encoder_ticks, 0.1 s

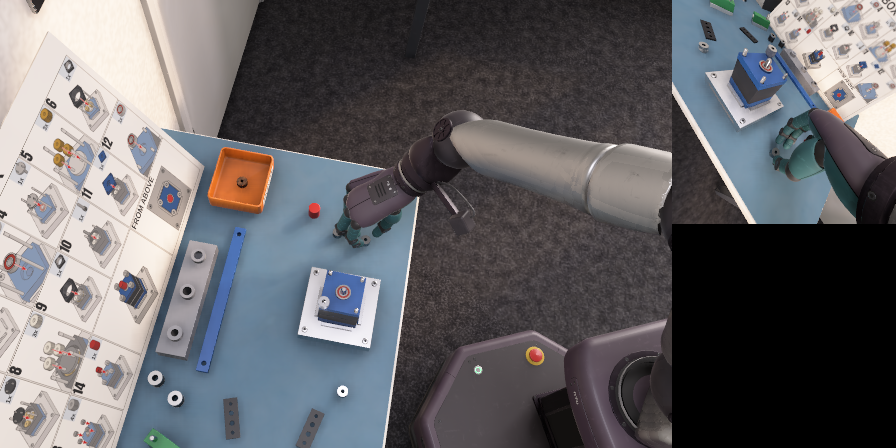R joints 45 29 -18 103 61 48 -105, 391 -346 37, 0 0 -100, 100 5 0, 17, tips 15 31 124, 24 63 125, 6 63 125, -10 40 66, -21 39 59. Torso joints 609. Base. Camera 584 14 925, -15 -40 -91, -97 24 6
2561,2376,1844,3224,2741,2598,853,17,15,31,124,24,63,125,6,63,125,-10,40,66,-21,39,59,609,0,0,2048

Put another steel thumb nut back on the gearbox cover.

2569,2395,1854,3228,2763,2585,827,17,15,30,124,24,63,125,6,63,125,-10,40,66,-21,39,59,610,0,0,2048
